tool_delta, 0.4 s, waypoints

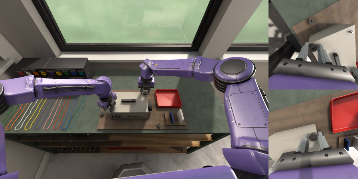R 70 596 449, 0 100 0, 100 0 -4, 34. L -141 596 327, 0 100 0, 58 0 82, 34. Base. Head -6 52. Camera 726, 0 78 62, 100 0 0

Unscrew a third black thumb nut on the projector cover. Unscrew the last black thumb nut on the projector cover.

R500500500500500619500 L500500500500500618500 E503500
